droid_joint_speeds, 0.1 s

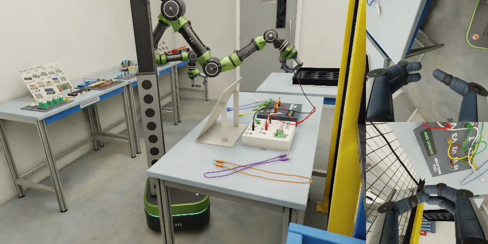R joints 12 26 97 -9 -71 -142, 707 -338 1147, 36 18 -92, -70 70 -13, 0, tips 0 -5 128, 12 3 130, -12 4 130. L joints 0 -43 136 0 -101 0, 258 219 966, 54 0 -84, -84 0 -54, 20, tips 0 19 130, 12 -18 131, -12 -18 131. Torso joints 769. Base. Camera 74 -1888 1505, 1 93 -36, 100 -3 -7

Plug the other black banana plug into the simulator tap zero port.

[-0.34, 0.19, -0.67, -0.46, 0.11, 0.10, 1.00, 0.000, 0.000, 0.000, 0.000, 0.000, 0.000, 0.000, 0.000, 0.000, 0.00, 0.00, 0.00, 0.00, 0.00, 0.00, 0.84, 0.000, 0.000, 0.000, 0.000, 0.000, 0.000, 0.000, 0.000, 0.000, 0.000, 0.000, 0.000, 0.00]
